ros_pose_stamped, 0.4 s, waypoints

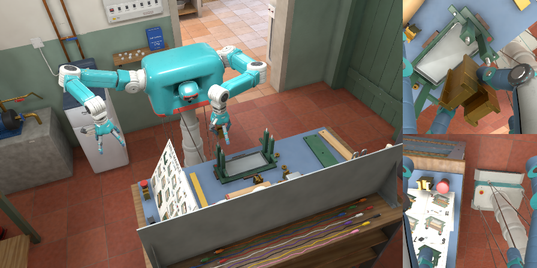R 326 -467 330, -1 1 -100, -77 64 1, 126, tips 0 -73 123, 72 0 123, 0 72 123, -72 0 123. L 489 35 336, 0 1 -100, 1 -100 -1, 22, tips 0 17 121, 83 0 119, 0 -18 122, -75 0 122. Base. Camera 1478 -320 1292, -71 19 -67, 33 94 -8
right_pose: {position: {x: 0.3259, y: -0.4666, z: 0.3296}, orientation: {x: 0.424, y: -0.906, z: -0.007, w: 0.000}}
right_gripper: {position: 0.1261}
right_thumb: {thumb_x: 0.0000, thumb_y: -0.0726, thumb_z: 0.1232}
right_index: {index_x: 0.0724, index_y: 0.0000, index_z: 0.1233}
right_middle: {middle_x: 0.0000, middle_y: 0.0724, middle_z: 0.1233}
right_ring: {ring_x: -0.0724, ring_y: 0.0000, ring_z: 0.1233}
left_pose: {position: {x: 0.4886, y: 0.0352, z: 0.3363}, orientation: {x: -1.000, y: -0.006, z: -0.002, w: 0.003}}
left_gripper: {position: 0.0223}
left_thumb: {thumb_x: 0.0000, thumb_y: 0.0174, thumb_z: 0.1212}
left_index: {index_x: 0.0831, index_y: 0.0000, index_z: 0.1188}
left_middle: {middle_x: 0.0000, middle_y: -0.0183, middle_z: 0.1218}
left_ring: {ring_x: -0.0749, ring_y: 0.0000, ring_z: 0.1217}
base: {forward: 0.0000, left: 0.0000, turn_left: 0.000}

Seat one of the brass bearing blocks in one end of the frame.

right_pose: {position: {x: 0.3295, y: -0.4650, z: 0.3294}, orientation: {x: 0.426, y: -0.905, z: -0.007, w: 0.003}}
right_index: {index_x: 0.0723, index_y: 0.0000, index_z: 0.1233}
right_ring: {ring_x: -0.0723, ring_y: 0.0000, ring_z: 0.1233}
left_pose: {position: {x: 0.4700, y: 0.0321, z: 0.2710}, orientation: {x: -1.000, y: 0.009, z: -0.002, w: 0.000}}
left_gripper: {position: 0.0075}
left_thumb: {thumb_x: 0.0000, thumb_y: -0.0116, thumb_z: 0.0993}
left_index: {index_x: 0.0855, index_y: 0.0000, index_z: 0.1169}
left_middle: {middle_x: 0.0000, middle_y: 0.0228, middle_z: 0.0858}
left_ring: {ring_x: -0.0750, ring_y: 0.0000, ring_z: 0.1217}
base: {forward: 0.0001, left: -0.0006, turn_left: 0.010}
